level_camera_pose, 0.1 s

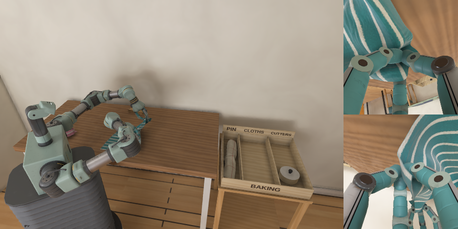R -241 903 1109, 51 79 34, -62 6 78, 0, tips 0 -5 147, 8 5 148, -7 3 149. L -204 903 1314, 46 88 -9, 25 -4 97, 0, tips 0 7 146, 7 -1 145, -8 -6 147. Base. Camera 1880, -1 55 83, 100 2 0
R440726527551579534438506578000t500500500i500500500m500500500 L449726578546588491525496597000t500500500i500500500m500500500 B500500500

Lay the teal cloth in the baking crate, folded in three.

R443730526551579534438506578018t500518489i477486484m524487482 L452730578546588491525496597005t500487492i483507489m519512486
